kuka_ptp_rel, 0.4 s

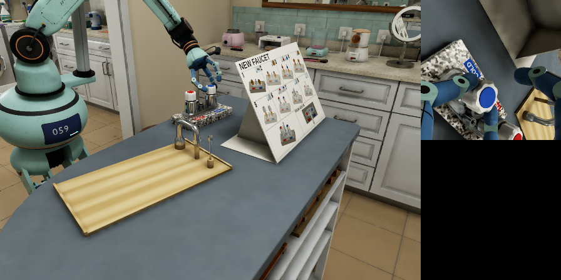R joints -55 35 100 102 -49 -3, 453 391 961, 72 -14 -68, 26 -85 45, 48, tips 0 -25 146, 33 19 147, -28 16 148. Torso joints 266. Camera 1140 -494 1292, -55 70 -45, 79 62 0

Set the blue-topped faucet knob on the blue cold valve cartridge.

GRIP(49.0)
SET_thumb({thumb_x 0.0, thumb_y -8.2, thumb_z 2.6})
SET_index({index_x 1.3, index_y 1.1, index_z 0.1})
SET_middle({middle_x -9.4, middle_y 11.1, middle_z 3.5})
